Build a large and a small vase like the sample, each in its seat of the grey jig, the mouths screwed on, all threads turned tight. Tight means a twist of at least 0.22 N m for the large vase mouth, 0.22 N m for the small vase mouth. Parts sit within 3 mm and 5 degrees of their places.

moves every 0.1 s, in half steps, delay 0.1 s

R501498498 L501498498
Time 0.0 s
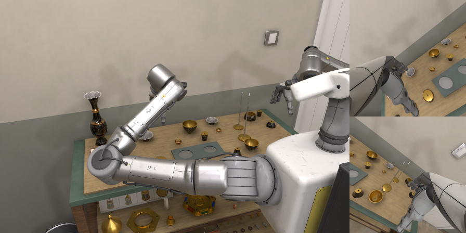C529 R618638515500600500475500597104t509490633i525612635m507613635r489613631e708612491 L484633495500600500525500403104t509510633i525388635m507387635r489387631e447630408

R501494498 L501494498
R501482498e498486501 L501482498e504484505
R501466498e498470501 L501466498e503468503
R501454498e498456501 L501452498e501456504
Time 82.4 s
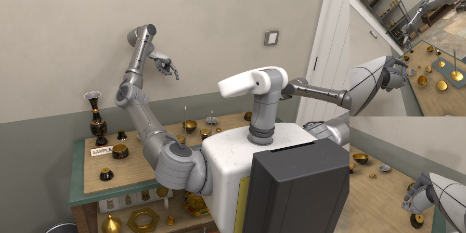C529 R621676569470594484453500589000t517539634i518558636m507547580r489543572e692623478 L485617557500600500403500478000t527415602i531382631m506457571r489459563e457608479

R516504506t499494500i499510499
R533510516500502500500t498490500i498514500
R552512523t498489500i498513500
R562512529500502500500t498489500i499512500
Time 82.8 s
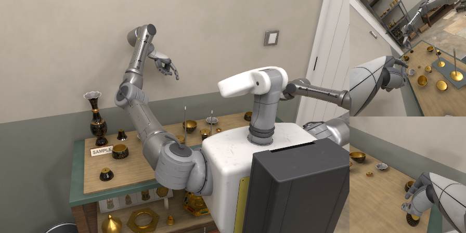C529 R626678571470594484454500589008t516533634i517568636m507547580r489543572e692623478 L485617557500600500403500478000t527415602i531382631m506457571r489459563e457608479

R562510531500504500500t498489500i500511500
R555512526t498489500i500511500
R533520516t498489500i500511500
R514524505t499490500i500510500
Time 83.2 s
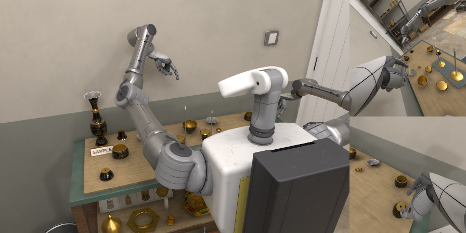C529 R639681578469594484456500590029t513520634i516582636m507547580r489543572e691626479 L485617558500600500403500478000t527415602i531382631m506457571r489459563e457608479

R504514499502502499500i500506500
hold
hold
hold
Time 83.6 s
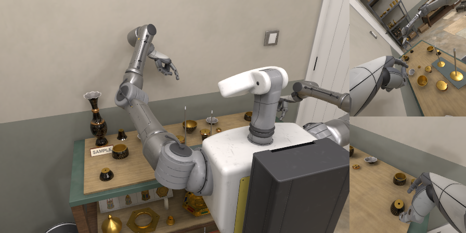C529 R640684578469594485456500590040t512512634i516590636m507547580r489543572e691628479 L485617557500600500403500478000t527415602i531382631m506457571r489459563e457608479

hold
R493516496
R485534492
R483544490
R483544490
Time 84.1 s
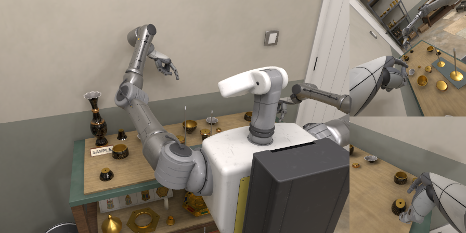C529 R638688578469594485456500590041t512512634i516590636m507547580r489543572e691630479 L485617557500600500403500478000t527415602i531382631m506457571r489459563e457608479

R485536490
R490524492t500502500i500499500
R495510495t501506500i500495500
R497502497t501505500
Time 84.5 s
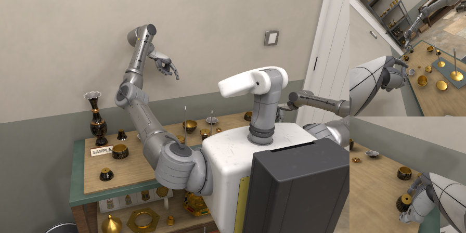C529 R635697576469594485456500590040t512512634i516590636m507547580r489543572e691634479 L485617558500600500403500478000t527415602i531382631m506457571r489459563e457608479

Rt500502500i500495500
Rt500501500i500495500
Ri500495500
Rt500502500i500495500
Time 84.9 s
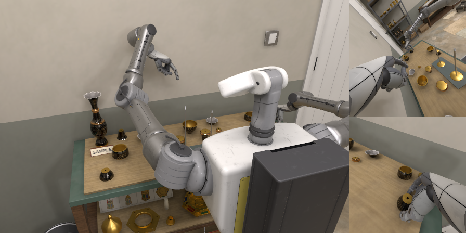C529 R635697576469594485456500590033t513516634i516583636m507547580r489543572e691634479 L485617557500600500403500478000t527415602i531382631m506457571r489459563e457608479

Rt501503500i500499500
Rt501504500
Rt500500499i500499500
Rt500506499i500492499m500500499r500500499
Rt501512498i502485497m500500497r500500497
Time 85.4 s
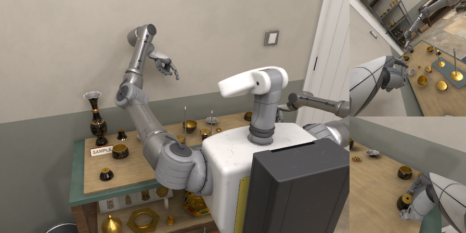C529 R635697576469594485456500590029t513518634i516581636m507547580r489543572e691634479 L485617557500600500403500478000t527415602i531382631m506457571r489459563e457608479

Rt501518497i502481496m500500496
Rt501517497i502483496r500500497
Rt501518497i501483496m500500497r500500497
Rt501518497m500500497r500500497
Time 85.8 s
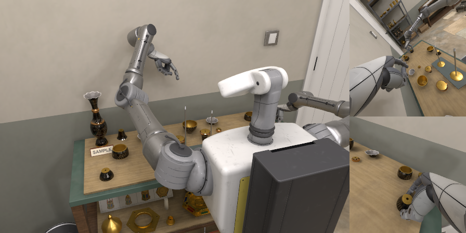C529 R635697576469594485456500590027t514520634i517578635m507547576r489543568e691634479 L485617557500600500403500478000t527415602i531382631m506457571r489459563e457608479

Rt501518497m500500497r500500497
Rt501518497m500500497r500501497
Rt501518497m500500497r500501497
Rt501518497m500500497r500501497
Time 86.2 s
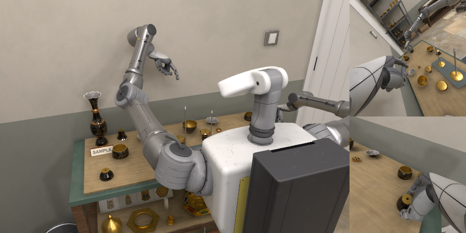C529 R635697576469594485456500590026t514520634i516578635m507547572r489544564e691634479 L485617557500600500403500478000t527415602i531382631m506457571r489459563e457608479

Rt501518497m500500497
R499486496t501518496m500501498r500501498e497494505
R499468496t501518496m500501498e498484507
R490448492500498500500t501518496m500501499r500502499e499476504
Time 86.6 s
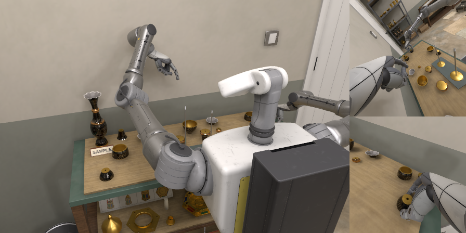C529 R635694576469594485456500590027t514520634i516578635m507548568r489545561e691632479 L485617558500600500403500478000t527415602i531382631m506457571r489459563e457608479

R477432484t501518497
R455426471500496500500t501518497
R434432458t500518497
R420440451500496500500t500518497
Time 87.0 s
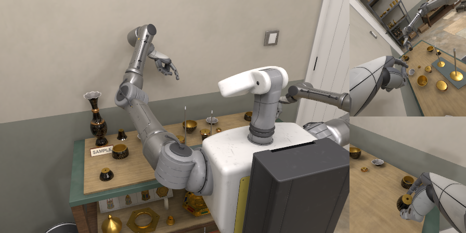C529 R628682572470594485455500589027t514520634i516578635m507548568r489547560e692626478 L485617557500600500403500478000t527415602i531382631m506457571r489459563e457608479

R415446449500496500500t500518497
R415450447500494500500t500518496i503483496
R412452445t500518496
R412452445499496502500t500518496
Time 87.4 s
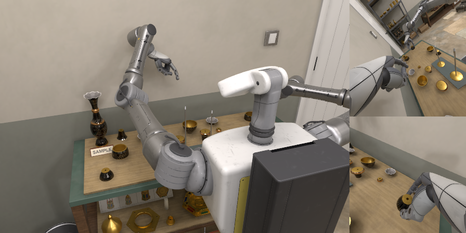C529 R610671561471594484452500588027t514520634i516578635m507548568r489547560e693620477 L485617557500600500403500478000t527415602i531382631m506457571r489459563e457608479

R413450447499494502500t500518497
R413450447t500518497
R415450447500496500500t500518497
R415446447500494500500t500518496e469498540
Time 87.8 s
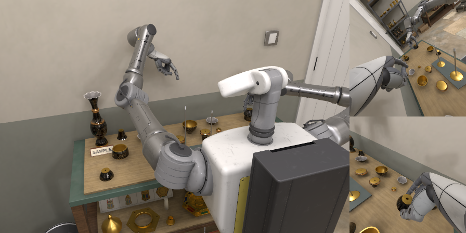C529 R591661550471594483450500586027t514520634i517578635m507548568r489547560e690620480 L485617557500600500403500478000t527415602i531382631m506457571r489459563e457608479

R415444449500494500500t500518496
R415444449t500518496
R418444450501496502500t500518497
R418444450498494501500t500518497
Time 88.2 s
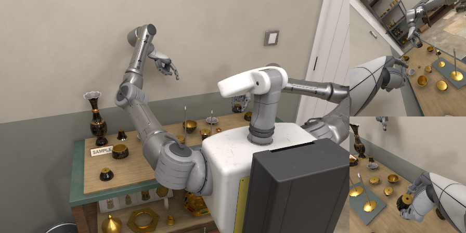C529 R573649539471594482447500585027t514520634i517578635m507548568r489547560e683619489 L485617557500600500403500478000t527415602i531382631m506457571r489459563e457608479

R417442448498494501500t500518497
R417442448t500518496
R417446448500496500500t500518496
R420456451500494500500t500518496
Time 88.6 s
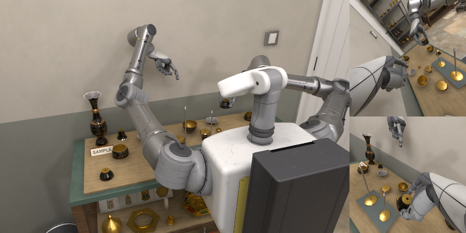C529 R556637529472594481444500583027t514520634i517578635m507548568r489547560e671617501 L485617558500600500403500478000t527415602i531382631m506457571r489459563e457608479

R427472454501494502500t500518497
R444494463t500518497
R469516479t500518497
R489522491500498500500t500518496
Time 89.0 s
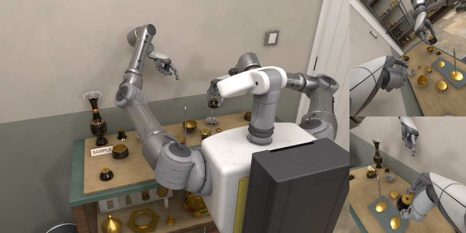C529 R542633520472594480442500581027t514520634i517578635m507548568r489547560e657615510 L484617557500600500403500478000t527415602i531382631m506457571r489459563e457608479

Rt500518496
R499502498t500518496
Rt500518497
Rt500518497
Rt500518497
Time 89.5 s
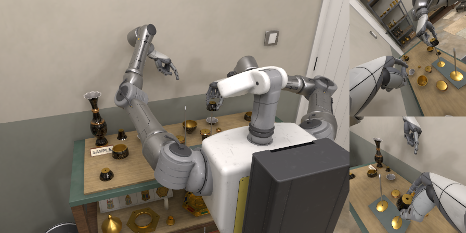C529 R541636520472594480441500581027t514520634i517578635m507548568r489547560e655617511 L484617557500600500403500478000t527415602i531382631m506457571r489459563e457608479

Rt500518496
Rt500518496
Rt500518496
Rt500518497
Rt500518497
Rt500518497
R499500498t500518496
R499508498t500518496
R498514499t500518496
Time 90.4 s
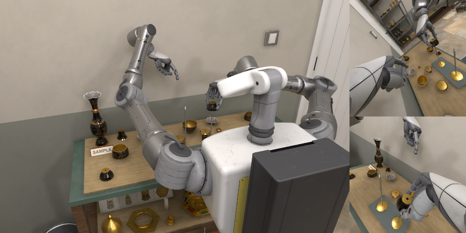C529 R541636520472594480441500581027t514520634i517578635m507548568r489547560e656618511 L484617557500600500403500478000t527415602i531382631m506457571r489459563e457608479

R498516499t500518497
R499514498t500518497
R501508498t500518497
Rt500518496
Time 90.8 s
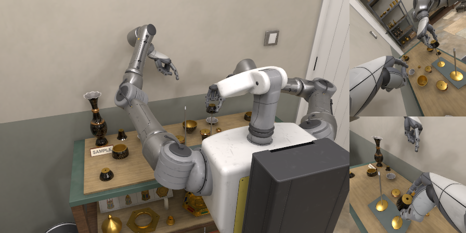C529 R541640520472594480441500581027t514520634i517578635m507548568r489547560e656620511 L484617557500600500403500478000t527415602i531382631m506457571r489459563e457608479

Rt500518496
Rt500518496
R499504498t500518497
R499526498t500518497e502516499
R499554498t500518497e505532496
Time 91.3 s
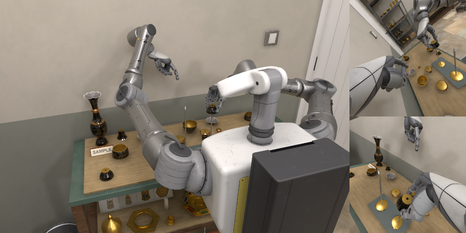C529 R541641520472594480441500581027t514520634i517578635m507548568r489547560e656622510 L484617557500600500403500478000t527415602i531382631m506457571r489459563e457608479

R499580498t500518496
R499598498t500518496
R499604498t500518496
R501604496t500518497
